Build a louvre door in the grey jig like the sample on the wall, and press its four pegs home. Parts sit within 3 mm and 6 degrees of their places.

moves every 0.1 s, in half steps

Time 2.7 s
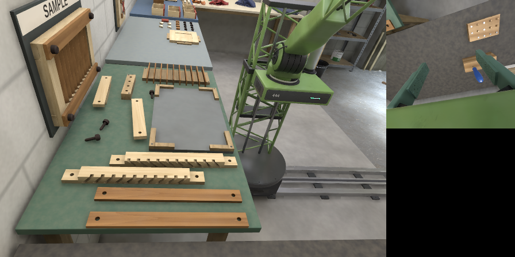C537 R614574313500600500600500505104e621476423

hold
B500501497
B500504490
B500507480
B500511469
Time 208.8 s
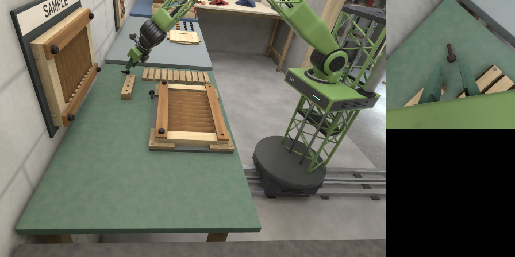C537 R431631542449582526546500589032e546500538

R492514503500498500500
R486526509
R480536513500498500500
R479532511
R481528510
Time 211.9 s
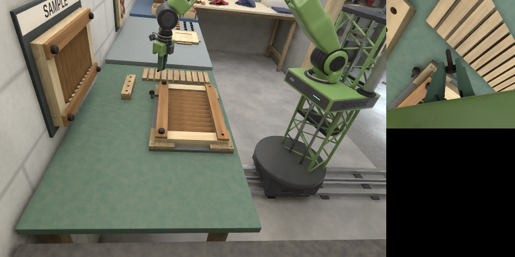C537 R476624526498600501545500589021e560482539

R623484456477500454500
R623484456477500454500
R623482456477500454500
R622480458479500455500
R622478458479500455500
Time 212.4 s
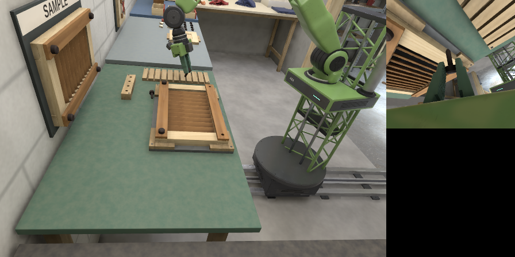C537 R509619514537591481545500589021e564477539

R619478459479500455500
R612480460479500455500
R593490466482500463500
R562512479488500476500
R532524491492500486500
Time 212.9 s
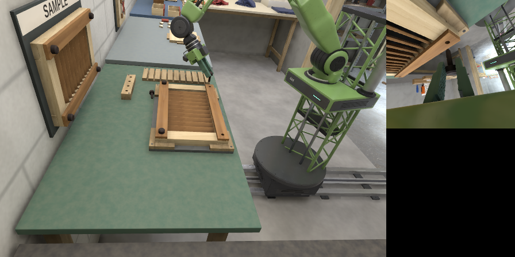C537 R533618505561573469545500589021e563479537

R512518496
hold
hold
hold
R500510500
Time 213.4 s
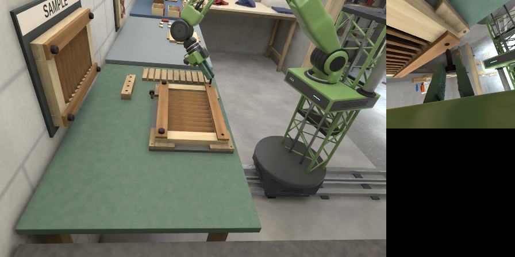C537 R534619505562571468545500589021e561481537

R500516500502500501500
R500518500
R502514501
R499514502
R500514500
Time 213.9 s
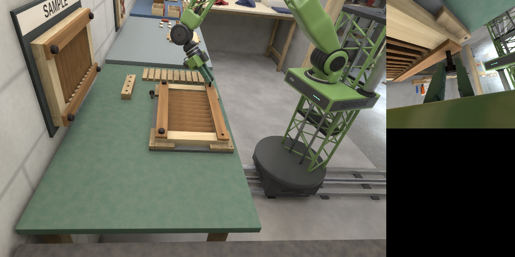C537 R534623505562572469545500589021e559483537

R500514500
R500514500
R500514500
R501514498
hold
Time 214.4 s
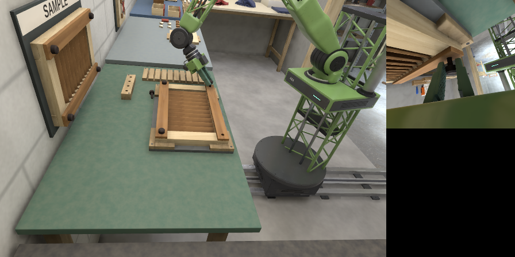C537 R534627505562572469545500589021e557485536

R502504501
hold
hold
R500500500
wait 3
R500500500500500500510
hold
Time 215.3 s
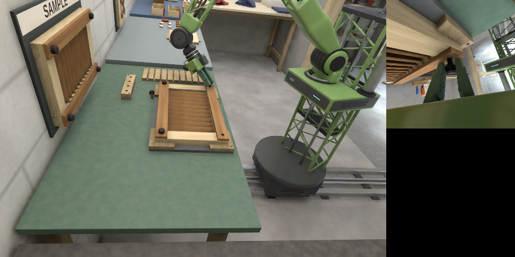C537 R534627505562572469545500589021e557485536

hold
hold
R497494501
R491476505
R486464508500498504469
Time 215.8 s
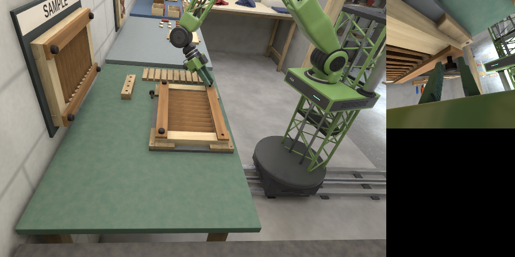C537 R533625505562572469545500589031e558484537

R489470506504494517500
R494482504509488527500
R499492502511484537500
R500498500512482541500
R500498500514480542500
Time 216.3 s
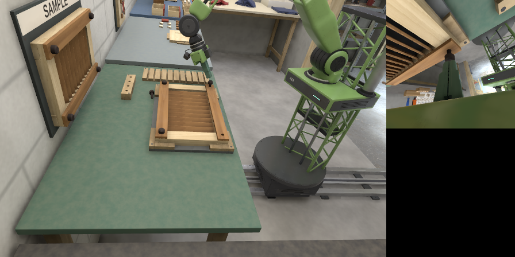C537 R532620506544588481534503594000e571472534

R499500502514480542500
R500498500514482542500
R498496499512482541500
R498496499512482539500
R497504501510486534500
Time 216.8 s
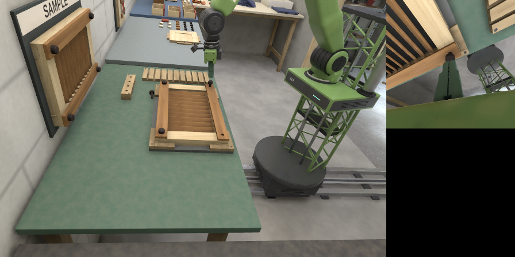C537 R531620506510599497516501599000e586461528

R498520499506492522500
R498532499503496510500
R500528500
R502518501
R500516500
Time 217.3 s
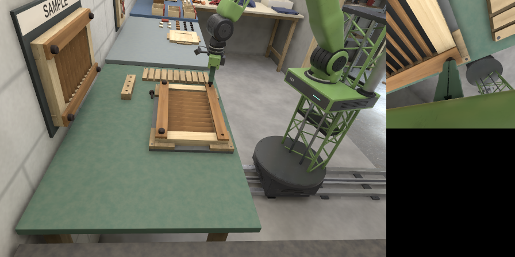C537 R531625506500600500512500599000e586462525

R498522499
R500524500
R499524502
R499522502
R500520500
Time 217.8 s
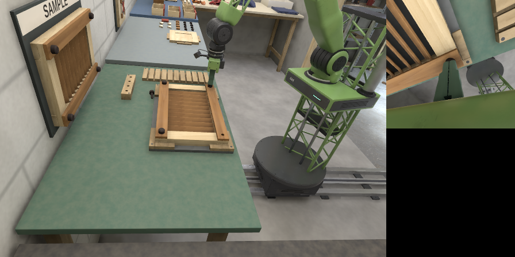C537 R531629506500600500512500599000e583464524

hold
hold
hold
R499510502
R499498502
R499478502
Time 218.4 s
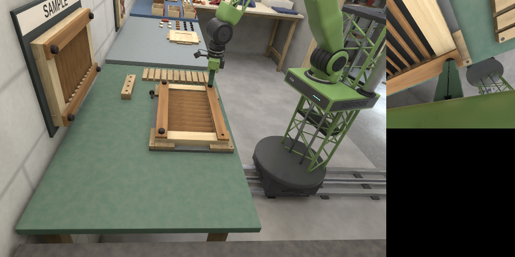C537 R531628506500600500512500599000e584464524

R497458501500504500540
R484452507500520500540
R466460515500536500540
R457478522501548498540
R453492522500554500536
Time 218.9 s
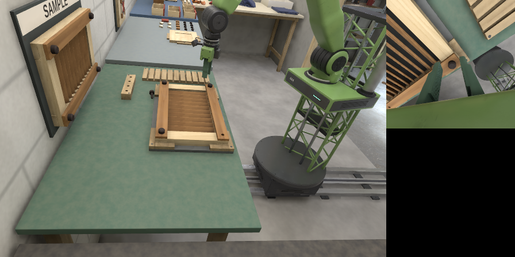C537 R524618510500600500540500592044e587460529

R451500521500558500500
R451498521500558500500
R451498521500556500500
R453498522500556500500
R450500523500558500500
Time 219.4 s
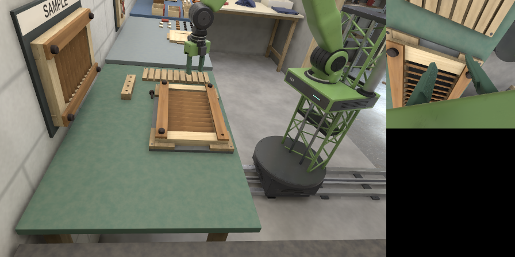C537 R511618516500600500582500558059e581464533

R450500523502556501500
R451500521502556501500
R453498522499556502500
R450500523499556502500
R451500521500558500500
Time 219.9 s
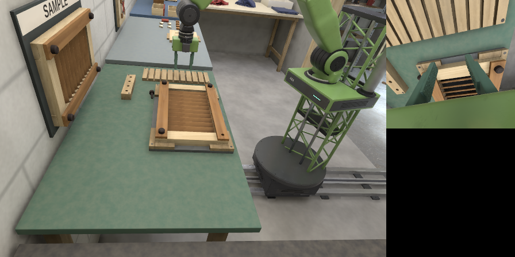C537 R497618522500600500600500508059e574468537

R451498521500558500500
R452498524500556500500
R452500524500556500500
R451500521502556501500
R451498521501556503500
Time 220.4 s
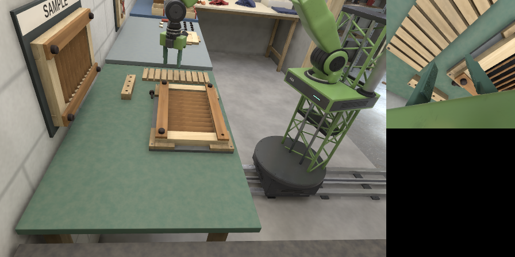C537 R484617528500600500589500455059e567474541

R451500521499558502500
R450500523500558500500
R450498523500556500500
R453498522500556500500
R452500524500556500500
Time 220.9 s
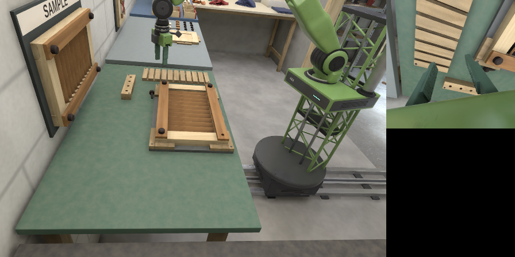C537 R471617535501600500554500416059e560481545

R451498521499556502500
R451500521499556502500
R455500521500554500500
R458500520502550501500
R466498517502538501500
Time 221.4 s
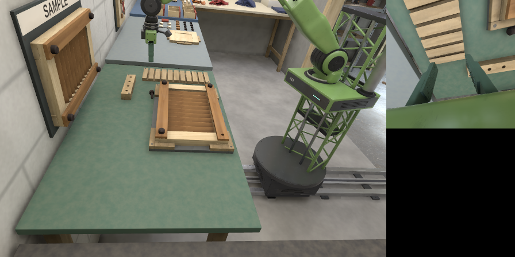C537 R458617540500600500507500400059e554488548

R475498509500528500500
R487500506500516500500
hold
hold
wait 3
R501500503
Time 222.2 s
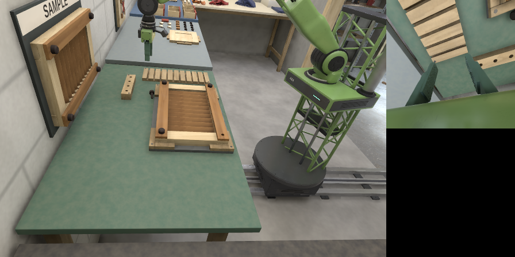C537 R456617541500600500497500400059e552490549

hold
hold
hold
B500499501
B500499511
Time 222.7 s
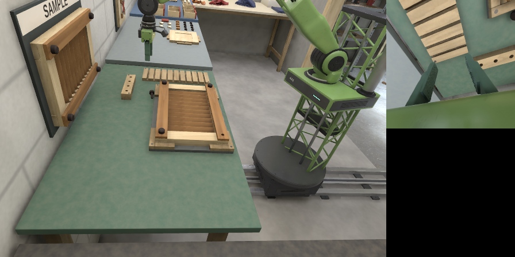C537 R456617541500600500498500400059e552490549

B500501528
B500501545
B499499554
B499499553
B500501543
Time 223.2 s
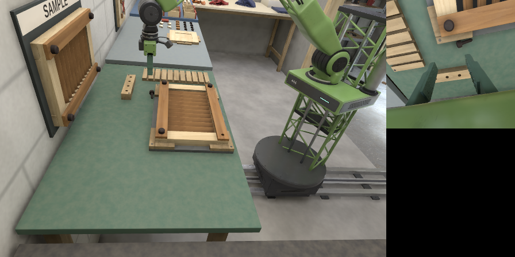C537 R464617499500600501515501401059e556490526

B500501525
hold
hold
hold
hold
hold
